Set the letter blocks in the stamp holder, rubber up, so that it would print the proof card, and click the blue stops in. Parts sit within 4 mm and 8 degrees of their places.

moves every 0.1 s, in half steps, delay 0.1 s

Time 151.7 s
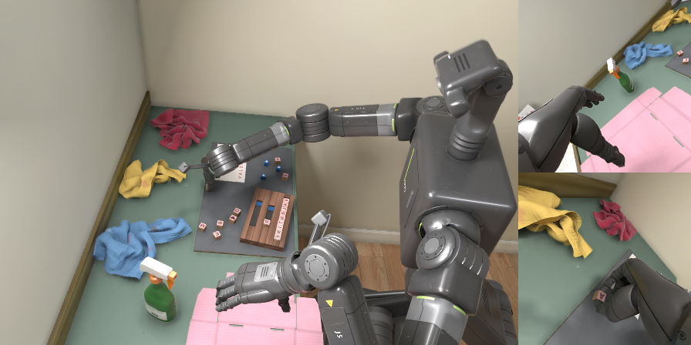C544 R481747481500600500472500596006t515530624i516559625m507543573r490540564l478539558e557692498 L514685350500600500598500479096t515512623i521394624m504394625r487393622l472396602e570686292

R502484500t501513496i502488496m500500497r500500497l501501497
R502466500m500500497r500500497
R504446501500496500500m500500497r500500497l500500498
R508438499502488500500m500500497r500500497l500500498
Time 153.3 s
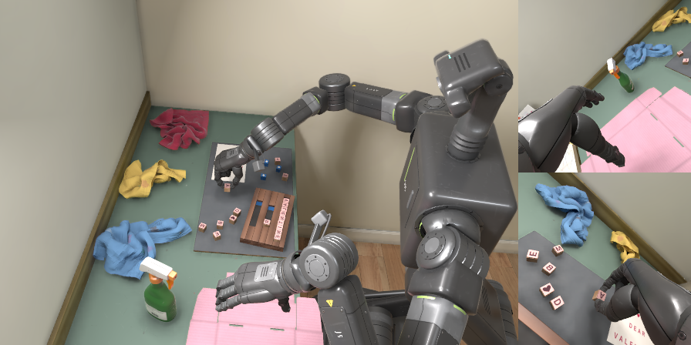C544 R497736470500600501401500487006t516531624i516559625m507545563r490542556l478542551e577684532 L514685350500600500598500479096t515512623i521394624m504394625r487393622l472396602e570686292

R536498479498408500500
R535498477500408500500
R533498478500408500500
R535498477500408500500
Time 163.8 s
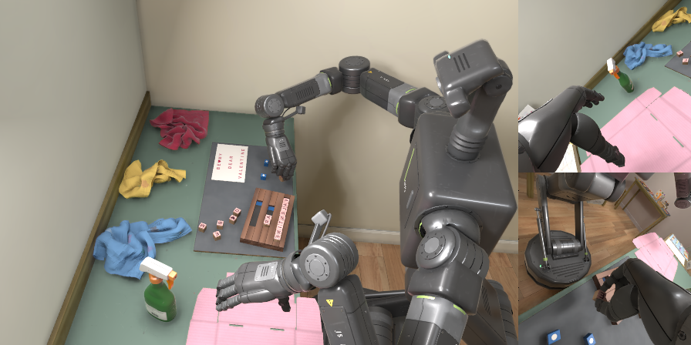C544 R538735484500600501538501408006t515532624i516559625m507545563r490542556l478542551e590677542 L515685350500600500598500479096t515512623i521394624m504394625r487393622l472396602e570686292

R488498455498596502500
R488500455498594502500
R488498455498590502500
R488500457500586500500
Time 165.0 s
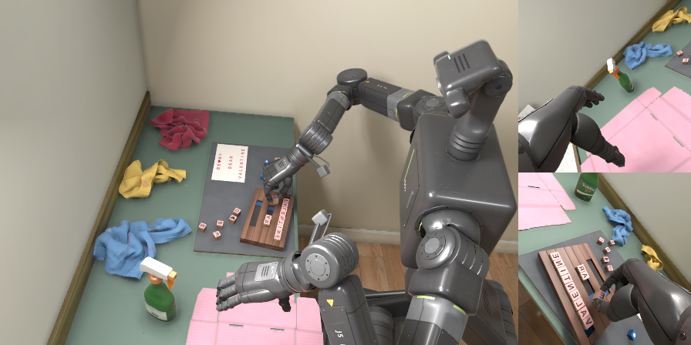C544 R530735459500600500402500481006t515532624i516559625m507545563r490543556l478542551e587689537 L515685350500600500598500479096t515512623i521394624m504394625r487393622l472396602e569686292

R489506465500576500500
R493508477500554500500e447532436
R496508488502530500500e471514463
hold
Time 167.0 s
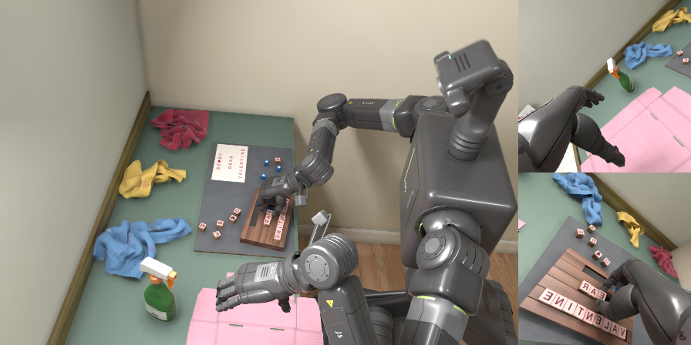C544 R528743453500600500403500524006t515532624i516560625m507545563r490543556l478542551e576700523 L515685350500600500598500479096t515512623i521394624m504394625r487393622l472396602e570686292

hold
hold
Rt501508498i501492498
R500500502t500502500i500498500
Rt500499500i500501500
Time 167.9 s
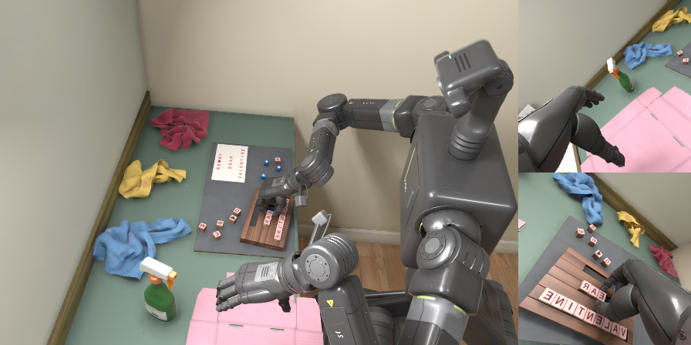C544 R528743453500600500403500524009t515529624i516561625m507545563r490543556l478542551e577700523 L515685350500600500598500479096t515512623i521394624m504394625r487393622l472396602e570686292

R500474502t500496500i499508500m500497504r500496504l501497503
R492462501498502500500t500498500i500505500m500500505r500499505l501498505
R480462503500506500500i500501500m500498505r500499503l500499503
R455472508500516500500m499500507r500501504l500500502e474484483
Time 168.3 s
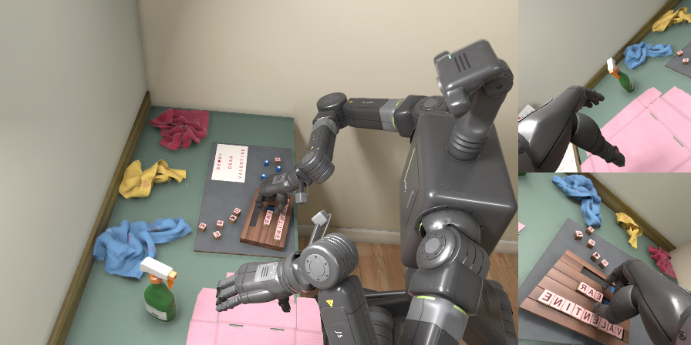C544 R527738453500600500403500525016t515525624i515569625m507544567r490541560l479539555e575698522 L515685350500600500598500479096t515512623i521394624m504394625r487393622l472396602e570686292

R429488511500526502500l500501503e466488472
R409504514500534502500r500501503e465494462
R405512514500534500500m500501502r500500502l501500502e466500456
R423518514500528500500e473504461
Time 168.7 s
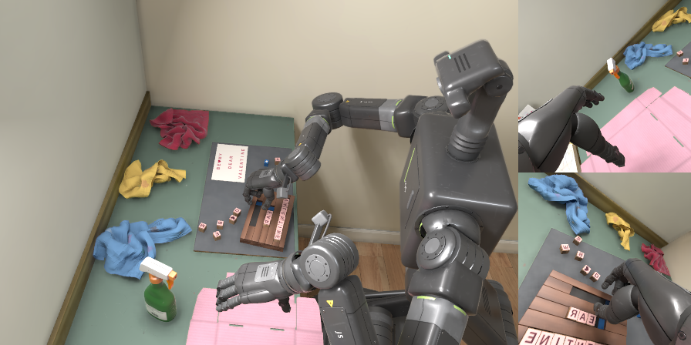C544 R514737455500600500409500541016t515526624i515569625m506543573r490542564l478540558e568696516 L515685350500600500598500479096t515512623i521394624m504394625r487393622l472396602e570686292

R449518511500520502500r500499501l500500501
R476514505500510502500r500499501l500500501
hold
R500500502
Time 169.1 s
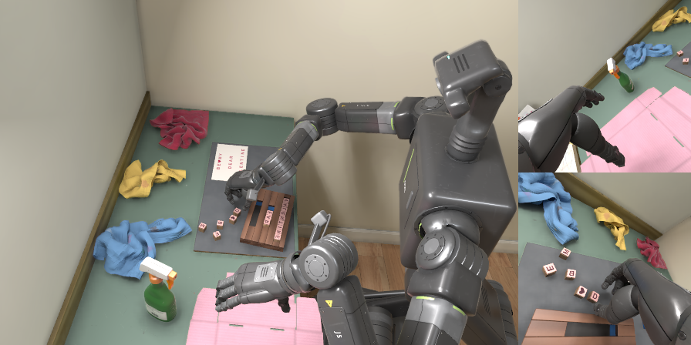C544 R505740456500600500414500551016t515526624i515569625m506544574r490541565l478539559e566697512 L514685350500600500598500479096t515512623i521394624m504394625r487393622l472396602e569686292

R502498502r500500501
hold
R502504502
R502514502
R502522502
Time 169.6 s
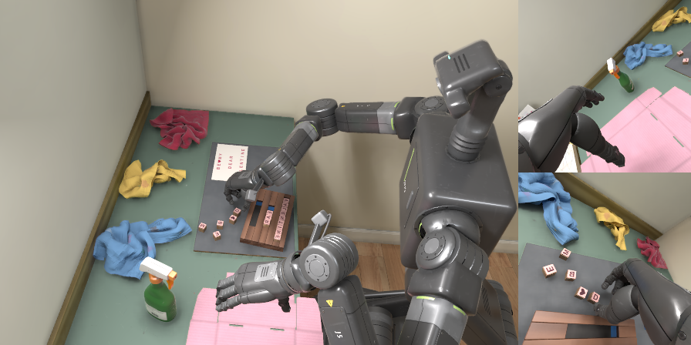C544 R504741456500600500414500551016t515526624i515569625m506544574r490540566l479539559e566698512 L514685350500600500598500479096t515512623i521394624m504394625r487393622l472396602e569686292

R502526502
R502524502
R502520502
R500510502
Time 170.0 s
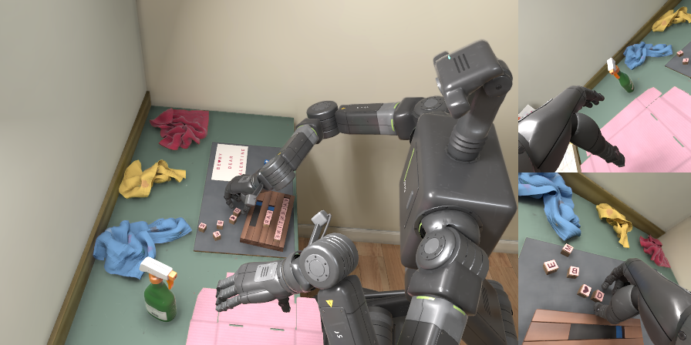C544 R505746456500600500414500551016t515526624i515569625m506544574r490540566l479539559e568700512 L514685350500600500598500479096t515512623i521394624m504394625r487393622l472396602e569686292

hold
hold
hold
Rt500505500i500495500
hold
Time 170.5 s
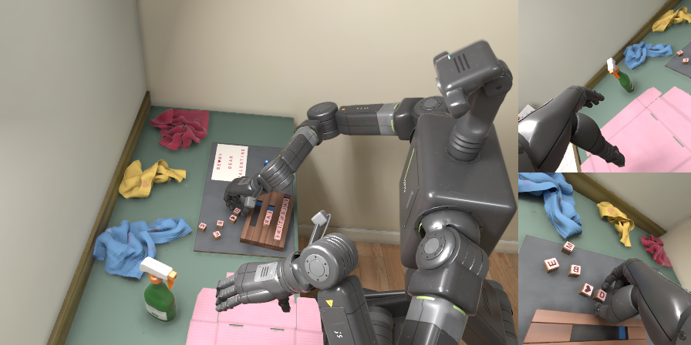C544 R504747456500600500414500551016t515526624i515568625m506544574r490540566l479539559e568700512 L514685350500600500598500479096t515512623i521394624m504394625r487393622l472396602e569686292

Rt500505500i500494500
Rt500504500i500494500
R502498500t500504500i501494500
Rt500501500i500498500
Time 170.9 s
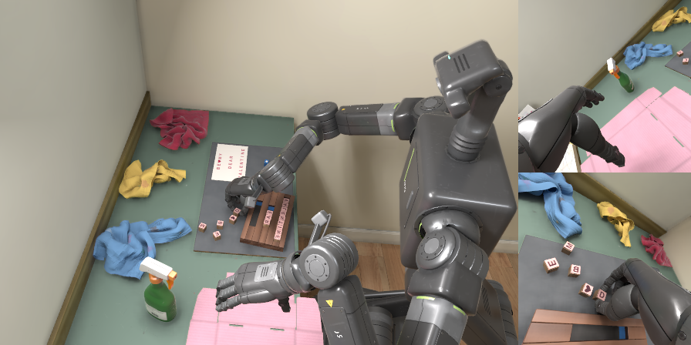C544 R504747456500600500414500551007t515531625i515561626m506544574r490540566l479539559e568700512 L514685350500600500598500479096t515512623i521394624m504394625r487393622l472396602e569686292

Rt501505498i501494498m500500499r500500499
Rt501510496i501490496m500500497r500500497l500500497
Rt501514495i502487495l501500497
Rt501513496m500500497r500500497
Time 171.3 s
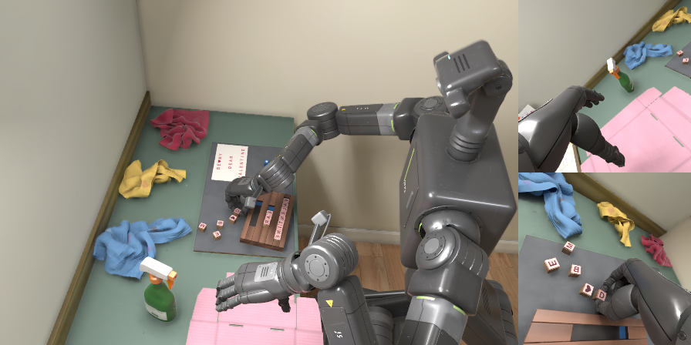C544 R504747456500600500414500551005t515532624i516560625m506544572r490540564l479539557e568700512 L514685350500600500598500479096t515512623i521394624m504394625r487393622l472396602e569686292

R502490502m500500497r500500497l501501498
R502476502m500500497r500500497l501500498
R502456502500498500500m500500497r500500497l500500498
R502440502500492500500m500500497r500500497l500500498e491470511
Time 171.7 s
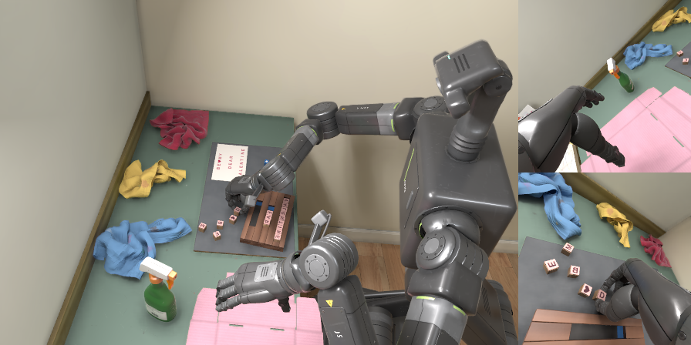C544 R504743456500600500414500551005t515532624i516560625m506544568r490540560l479540555e567699512 L514685350500600500598500479096t515512623i521394624m504394625r487393622l472396602e569686292

R506442503500478500500e499466526
R512462502500456500500i502489496m500500497r500501497l500501498e516470544
R520484501500432500500e534476560
R525494503500416500500m500500497l500501498e545476569
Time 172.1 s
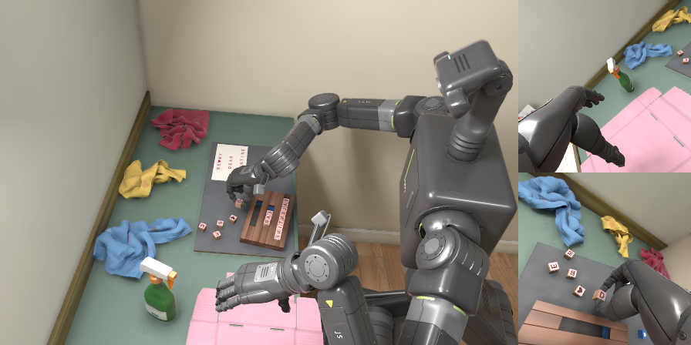C544 R506736456500600500406500534005t515532624i516560625m506544565r490541558l479540553e567695516 L514685349500600500598500479096t515512623i521394624m504394625r487393622l472396602e570686292

R527498503498408500500m500501498r499501499e551474570
R527498503498404500500e551472564
R525498503498404500500e543468553
R525498503498402500500t502513496r500502499l500501500
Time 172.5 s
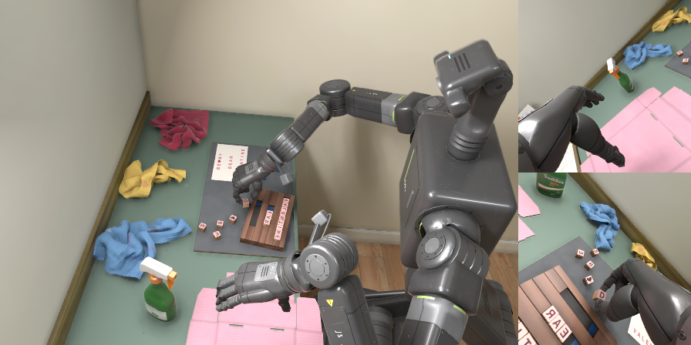C544 R511736457500600500405500468006t515532624i516560625m506545563r490542556l478541551e578688531 L515685350500600500598500479096t515512623i521394624m504394625r487393622l472396602e570686292

R525498503498404500500
R525498503498404500500
R525498503498404500500
R525500503500402500500
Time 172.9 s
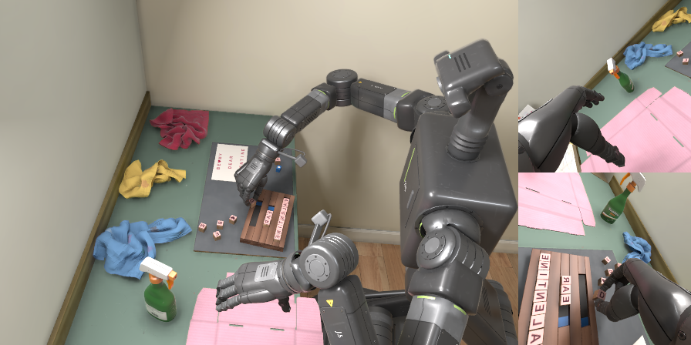C544 R515735457500600500435500424006t515532624i516560625m506545563r490543556l478542551e581684534 L515685350500600500598500479096t515512623i521394624m504394625r487393622l472396602e570686292

R525498503500402500500
R524498501498402500500
R526498501498404500500
R526498501498402500500
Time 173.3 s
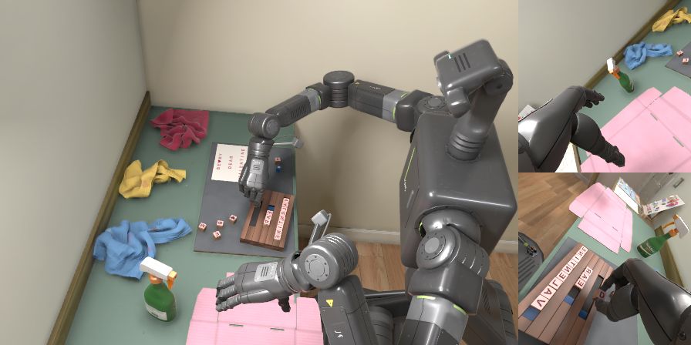C544 R520736457500600500499500400005t515532624i516560625m506545563r490543556l478542551e576685530 L514685350500600500598500479096t515512623i521394624m504394625r487393622l472396602e570686292

R527498503500402500500e452498456
R527498503500402500500e449492450
R527498503502404500500e451490450
R525498503500404500500e455490447
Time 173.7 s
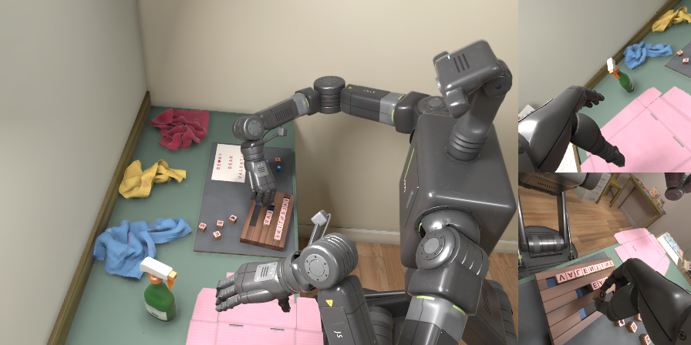C544 R524736458500600500558500418005t515532624i516560625m506545563r490543556l478542551e568684522 L514685350500600500598500479096t515512623i521394624m504394625r487393622l472396602e570686292

R525500503500404500500
R525500503500408500500
R522504501500422500500
R516508502500442500500e480490472
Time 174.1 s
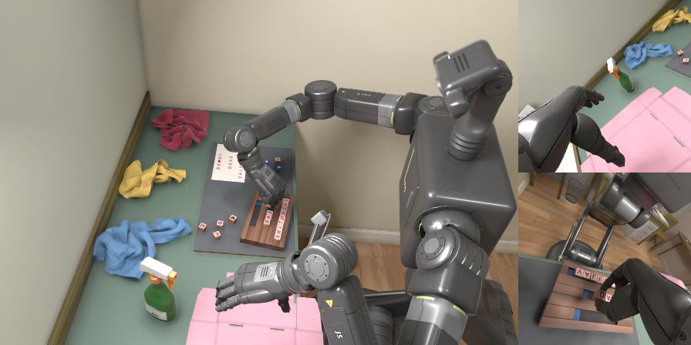C544 R528736458500600499593500464005t515532624i516560625m506545563r490543556l478542551e561683513 L514685350500600500598500479096t515512623i521394624m504394625r487393622l472396602e570686292

R510508503500464500500e486486484
hold
R502500502
hold
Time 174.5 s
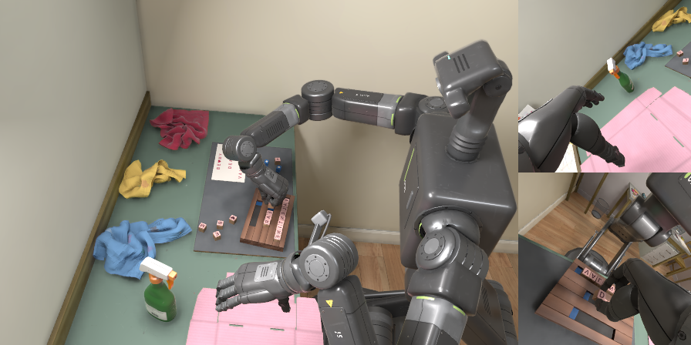C544 R529737458500600500598500479005t515532624i516560625m506545563r490543556l478542551e559681511 L514685350500600500598500479096t515512623i521394624m504394625r487393622l472396602e569686292

hold
R502502500
R500506500500502500500
R500508500498504498500
R500510500498504496500
R502510500
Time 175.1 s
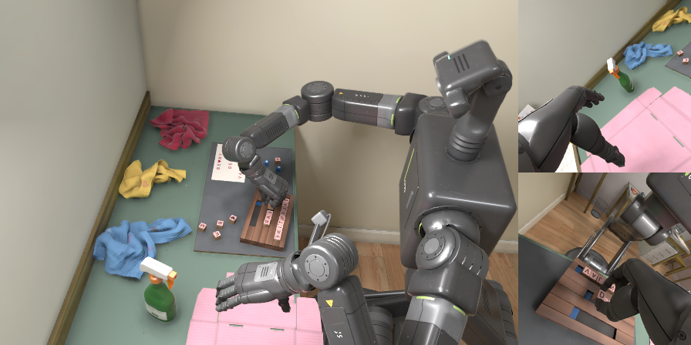C544 R529739458501600499597499478005t515532624i516560625m506545563r490543556l478542551e559683511 L514685350500600500598500479096t515512623i521394624m504394625r487393622l472396602e569686292

R502510502
R502510502
R502510500
R502510498
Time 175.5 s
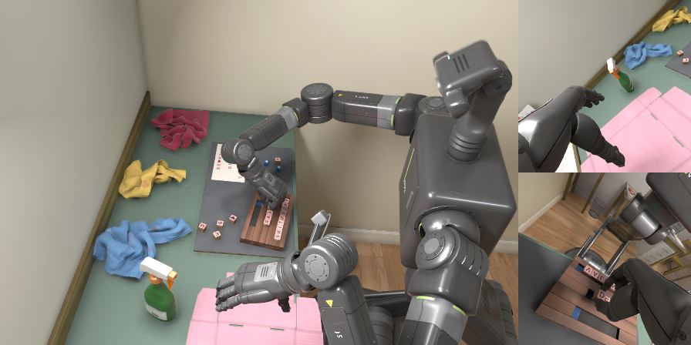C544 R529741458502600499597498477005t515532624i516560625m506545563r490543556l478542551e559684510 L514685350500600500598500479096t515512623i521394624m504394625r487393622l472396602e569686292

R500510498
R500508500
hold
hold
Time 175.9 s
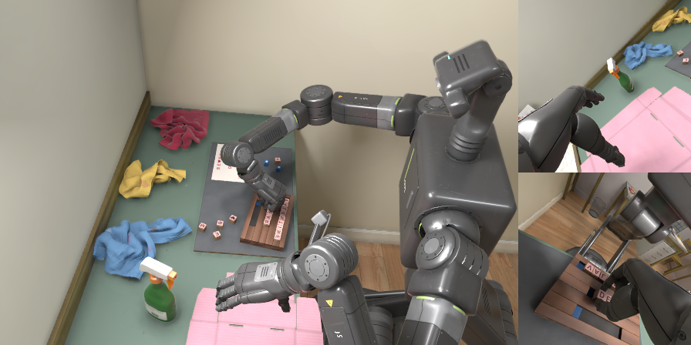C544 R529743457502600499597498477005t515532624i516560625m506545563r490543556l478542551e559685510 L514685350500600500598500479096t515512623i521394624m504394625r487393622l472396602e569686292

Rt503512497
R502498500
Rt502509498i501491498
Rt500503499i500497499
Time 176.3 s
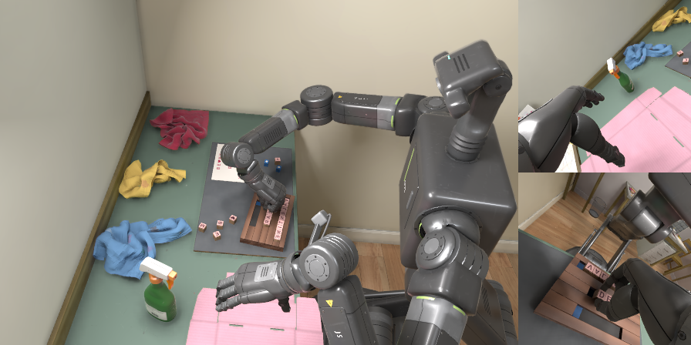C544 R529743457502600499597498477006t516532624i516560625m506545563r490543556l478542551e559685510 L514685350500600500598500479096t515512623i521394624m504394625r487393622l472396602e569686292

R502498502t499500500i500501500
Rt499498500
Rt499498500i500501500
Rt500497500i500502500
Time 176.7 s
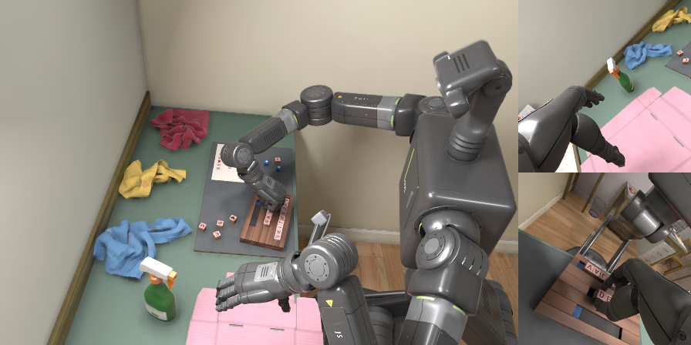C544 R529743457502600499597498477008t516531624i516562625m506545563r490543556l478542551e559685510 L514685350500600500598500479096t515512623i521394624m504394625r487393622l472396602e569686292

hold
Rt500498500
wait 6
R502496502
R502486502t500500499
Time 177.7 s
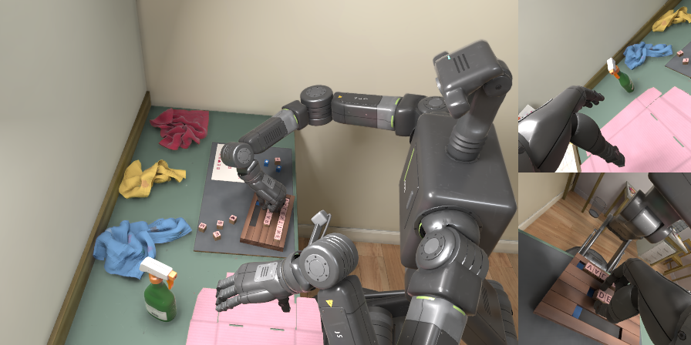C544 R529743457502600499597498477012t515528624i516564626m506545563r490543556l478542551e559685510 L514685350500600500598500479096t515512623i521394624m504394625r487393622l472396602e569686292

R502472502i500501500m500500501r500499501l500500501
R503464510t500499500i500502500m500498504r500498504l501498503
R505464524500498500500m500497505r500499503l501497504e503466520
R509476553500492500500m500500505r500498506l500499504e511458535
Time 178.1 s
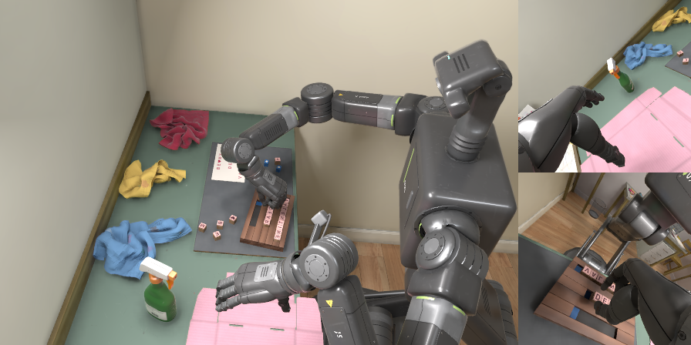C544 R529738459502600499597498477012t515527624i516566626m506543567r490542559l478540554e559682512 L514685350500600500598500479096t515512623i521394624m504394625r487393622l472396602e569686292

R511486581500488502500m500500504r500499504l500499502e520460548
R516496605500484500500r500500504l500500502e532462556
R517498615500482502500i499500500m500500502r500500502e536466558
R517498619500480502500m500500502r500500502l501500502e537460556
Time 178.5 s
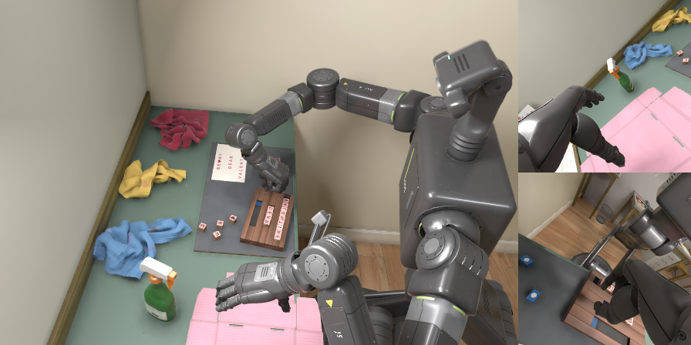C544 R531736476501600499599499487013t515527624i516566626m506543571r490541564l478540557e564674521 L514685350500600500598500479096t515512623i521394624m504394625r487393622l472396602e570686292

R517500619502480502500m500500502r500500502e539464551
R517498617502482500500m500500502r500500502l500500502e540470547
R517500617502482500500m500500502e544482545
R517506617500482502500l500500501e542490541
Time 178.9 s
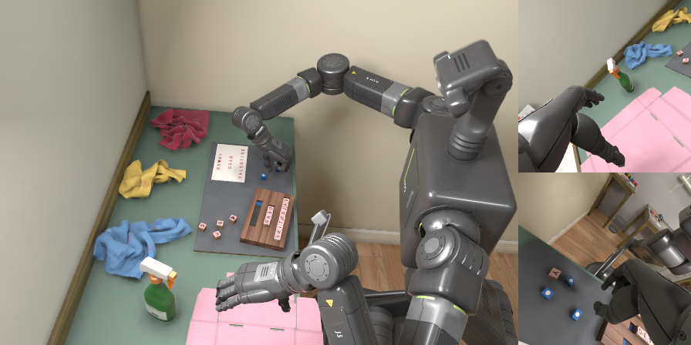C544 R534736495501600499600499497013t515527624i515566626m507543573r490541566l478539559e570669529 L514685350500600500598500479096t515512623i521394624m504394625r487393622l472396602e570686292

R516512607500484502500
R513518585502486502500
R509520557502490500500
R506514529
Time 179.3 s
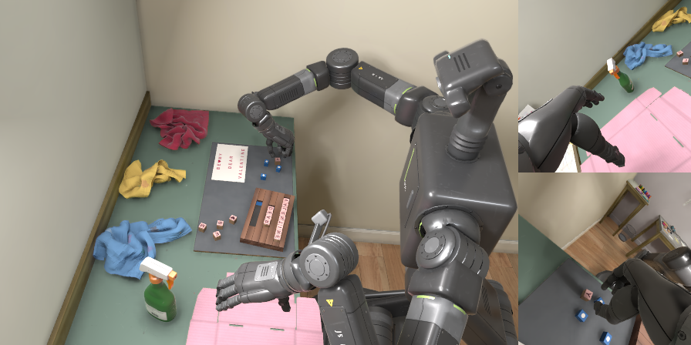C544 R536739514500600500600500508013t515527624i515566626m507543574r490541566l478539559e578669536 L515685350500600500598500479096t515512623i521394624m504394625r487393622l472396602e570686292

hold
hold
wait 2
R500504500
R500508500
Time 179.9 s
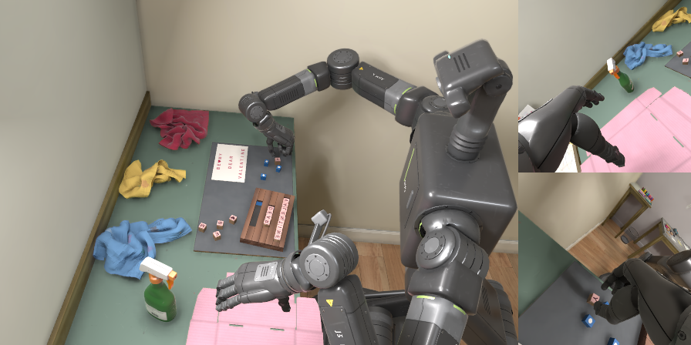C544 R537740516500600500600500509013t515527624i515566626m507543574r490541566l478539559e579669536 L515685350500600500598500479096t515512623i521394624m504394625r487393622l472396602e570686292

R500512500
R502512500
R502512500
R502512500
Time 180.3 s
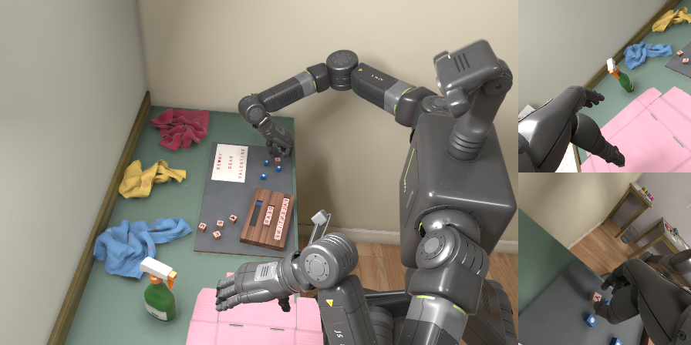C544 R537743516500600500600500509013t515527624i515566626m507543574r490541566l478539559e578670536 L514685350500600500598500479096t515512623i521394624m504394625r487393622l472396602e570686292

R500510500
R500512500
R502512500
R502512500
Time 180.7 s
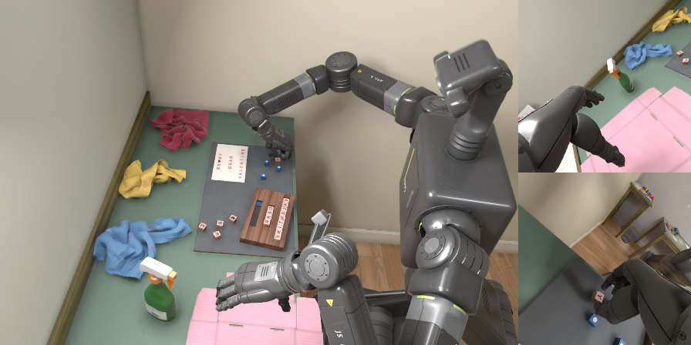C544 R536745516500600500600500509013t515527624i515566626m507543574r490541566l478539559e578672535 L514685350500600500598500479096t515512623i521394624m504394625r487393622l472396602e570686292

hold
hold
R502500502
hold
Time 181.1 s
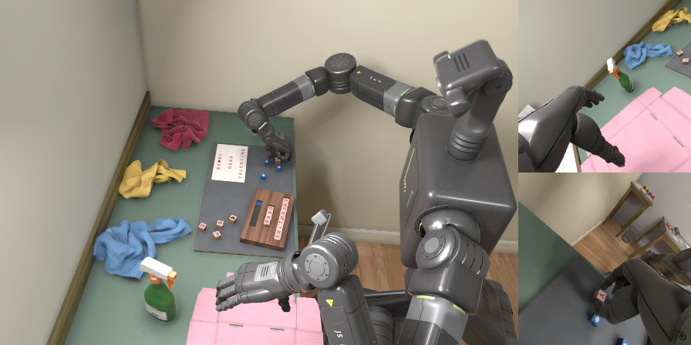C544 R536747516500600500600500509013t515527624i515566626m507543574r490541566l478539559e578672535 L514685350500600500598500479096t515512623i521394624m504394625r487393622l472396602e570686292

hold
Rt500502501i501496500
Rt500503501i501494500
Rt500504500i501494500
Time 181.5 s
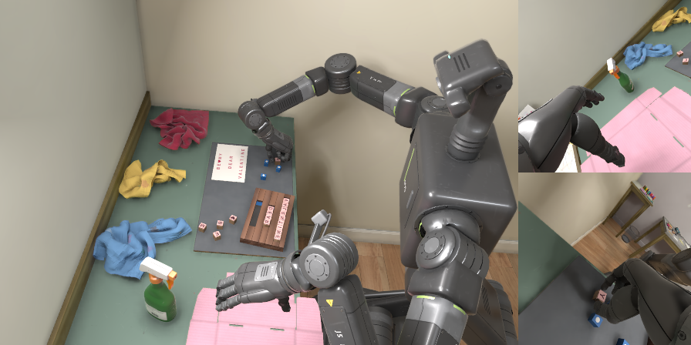C544 R536747516500600500600500509010t515528625i516563626m507543574r490541566l478539559e578672535 L514685350500600500598500479096t515512623i521394624m504394625r487393622l472396602e570686292

Rt500506500i500494500
Ri500494500
Rt500503499i500496499
Rt500508497i501491496m500500498r500500498l501500499
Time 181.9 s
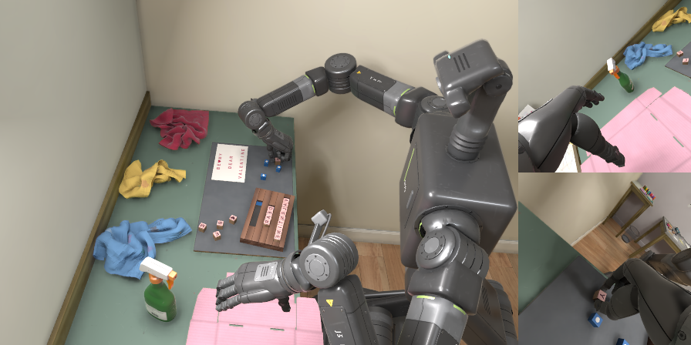C544 R536747516500600500600500509006t515530625i515560626m507543574r490541566l478539559e578672535 L515685350500600500598500479096t515512623i521394624m504394625r487393622l472396602e570686292

Rt501513496i502487495m500500497r500500497l501500497
R502494500t501514496m500500497
R502482500t501514496m500500497r500500497l501500497
R500464498500502500500i502487496m500500497r500500497
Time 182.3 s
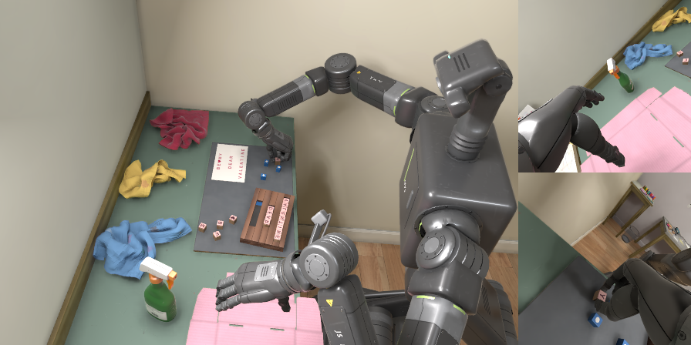C544 R536746516500600500600500509005t515531624i516559626m507543570r490541563l479539556e578672535 L514685350500600500598500479096t515512623i521394624m504394625r487393622l472396602e570686292

R499446494500506500500m500500497r500500497l500500498e503472506
R495440480500514500500m500500497r500500497l500500498
R490454455500534500500
R480476424500556500500i502487495m500500497r500501497l500501498
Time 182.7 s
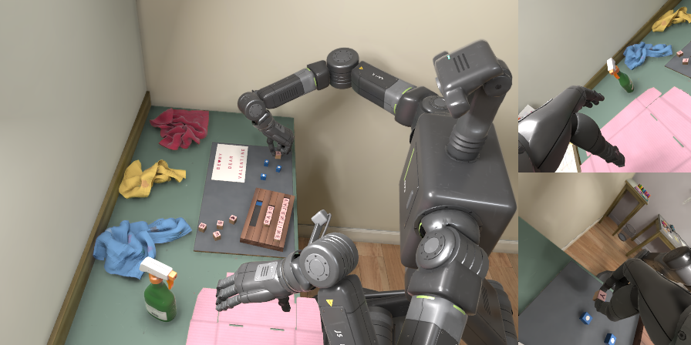C544 R535736512500600500600500499005t515531624i516559626m507544567r490540559l479540554e578668536 L515685350500600500598500479096t515512623i521394624m504394625r487393622l472396602e569686292

R473494399500578500500
R469498385500588500500e477512479
R466498377498594500500m500501498r499501498l500501499e484510484
R466498375498594502500e491508489
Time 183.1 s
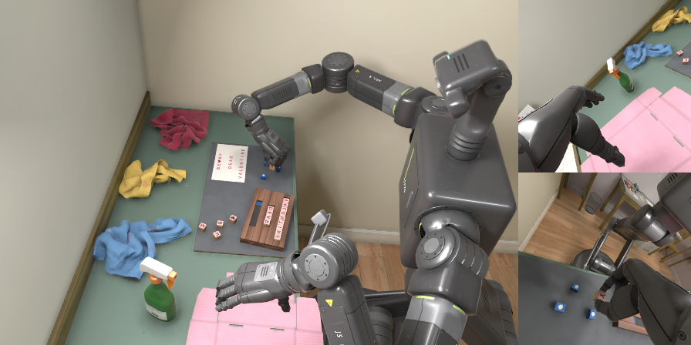C544 R530736492500600501586500449005t515531624i516559625m507544564r490541557l479541552e573670532 L514685350500600500598500479096t515512623i521394624m504394625r487393622l472396602e570686292

R468498377498594502500e495512495
R468498377498594502500e498508496
R468500377498596500500e498506496
R468498377498594502500e493498493
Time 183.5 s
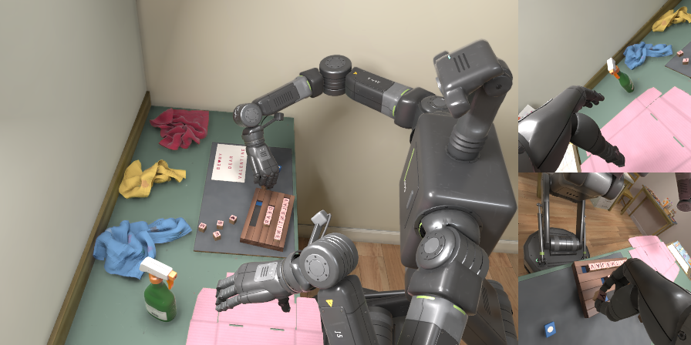C544 R523736469500600501541501409006t515531624i516559625m507545563r490542556l478541551e572671530 L514685350500600500598500479096t515512623i521394624m504394625r487393622l472396602e570686292

R468502381498592502500e486492488
R469502389498584502500e480482482
R479506414498566502500
R487506443498544502500
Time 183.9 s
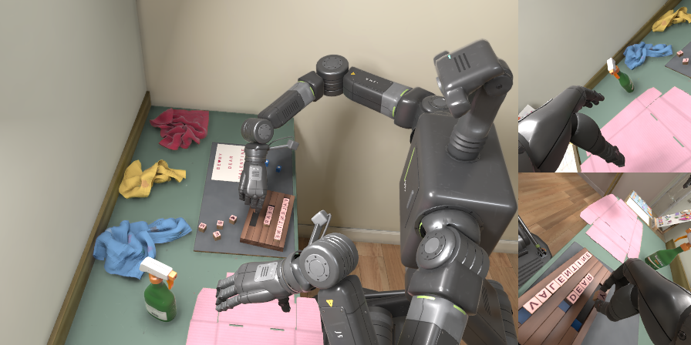C544 R517736448501600501489501401006t515531624i516559625m507545563r490542556l478541551e568669527 L514685350500600500598500479096t515512623i521394624m504394625r487393622l472396602e570686292

R494506472498522502500
hold
hold
hold
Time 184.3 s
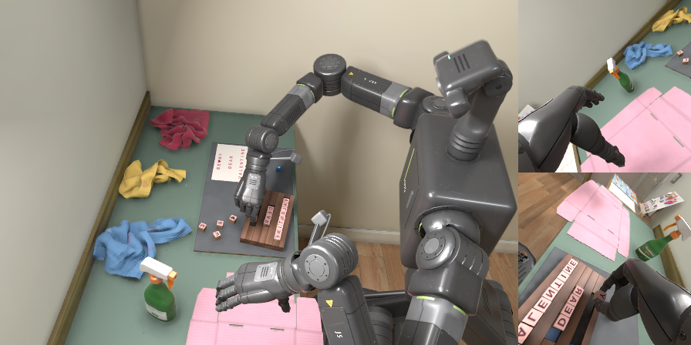C544 R516737445500600500479500402006t515531624i516559625m507545563r490542556l478541551e567668526 L514685350500600500598500479096t515512623i521394624m504394625r487393622l472396602e569686292

hold
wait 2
R502502500500502502500
R500508500498504502500
R500510500498506500500
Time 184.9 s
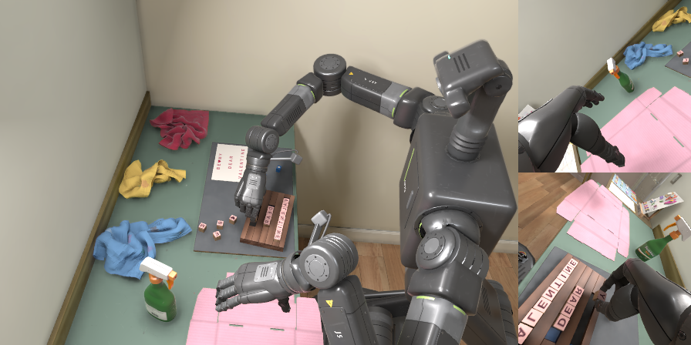C544 R516738444500600500478500402006t515531624i516559625m507545563r490542556l478541551e567668526 L514685350500600500598500479096t515512623i521394624m504394625r487393622l472396602e570686292

R500510502498506500500
R502508502
R502510502
R502510502
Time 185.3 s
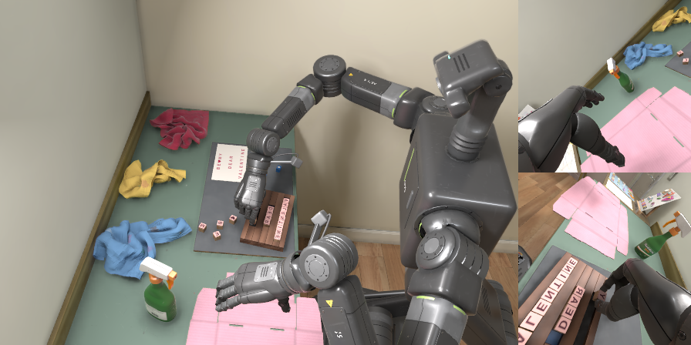C544 R516740444500600499476499403006t515531624i516559625m507545563r490542556l478541551e567670526 L514685350500600500598500479096t515512623i521394624m504394625r487393622l472396602e570686292

R502510500
R502510500
R502510498
Rt502514496i502488496r500501500
